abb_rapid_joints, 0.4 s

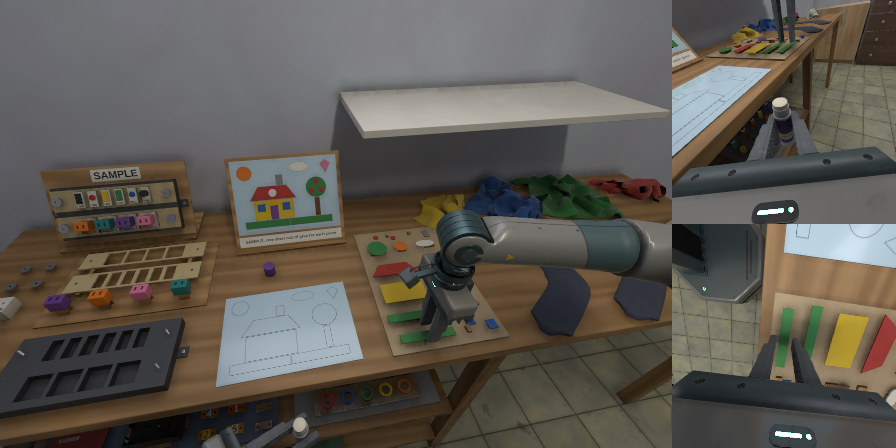R joints 71 60 -82 134 -103 90 -14, 429 -284 842, 0 0 -100, 100 -5 0, 29. L joints 54 43 -126 140 -41 -51 -97, 321 1 775, 42 -80 -42, -88 -47 0, 27. Torso joints 670. Base. Head -12 39. Camera 138 -18 1406, 76 -16 -63, -21 -98 0
T_ROB_R: MoveAbsJ [70.9,60.3,-82.5,134.1,-103.3,90.1,-14.2], vmax, fine, tool0;
T_ROB_R: g_MoveTo 28.6;
T_ROB_L: MoveAbsJ [54.1,42.9,-126.4,140.5,-41.2,-51.1,-97.1], vmax, fine, tool0;
T_ROB_L: g_MoveTo 26.7;
Set_torso [669.8];
Set_base [0.0,0.0,0.0];
Set_head [-11.9,39.0];

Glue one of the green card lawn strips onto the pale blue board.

T_ROB_R: MoveAbsJ [69.8,60.4,-84.3,133.5,-105.5,87.8,-15.0], vmax, fine, tool0;
T_ROB_L: g_MoveTo 0.3;
